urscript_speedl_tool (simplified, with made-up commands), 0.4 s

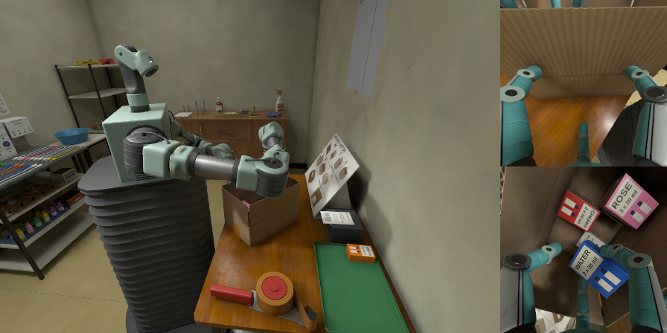R 69 504 828, -1 100 0, -59 0 81, 63, tips 0 -46 147, 32 17 147, -33 17 147. L -47 562 905, 47 53 -71, -57 -43 -70, 135, tips 0 75 147, 66 -38 146, -65 -38 147. Base. Camera 662, -1 44 90, 100 3 0

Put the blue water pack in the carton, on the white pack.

right: speedl(in_tool([-0.009, 0.008, 0.139, 0.00, 0.00, 0.00]), a=5)
right: rq_move(168)
right: set_thumb([0.000, 0.000, 0.000])
right: set_index([0.000, 0.000, 0.000])
right: set_middle([0.000, 0.000, 0.000])
left: speedl(in_tool([0.000, 0.000, 0.000, 0.00, 0.00, 0.00]), a=5)
left: rq_move(12)
left: set_thumb([0.000, 0.000, 0.000])
left: set_index([0.000, 0.000, 0.000])
left: set_middle([0.000, 0.000, 0.000])
set_base([0.000, 0.000, 0.000])
